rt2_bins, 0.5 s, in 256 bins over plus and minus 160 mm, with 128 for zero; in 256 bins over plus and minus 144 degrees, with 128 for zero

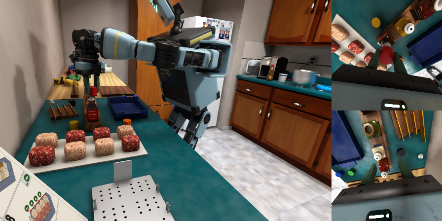R 544 -261 191, 1 -2 -100, 96 -26 2, 58. L 600 65 180, 0 -1 -100, -93 -35 1, 36. Base. Camera 852 867 378, -61 -72 -32, -78 62 7

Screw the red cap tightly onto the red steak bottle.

0 128 128 128 128 128 128 120 130 123 108 128 128 128 185 128 128 128
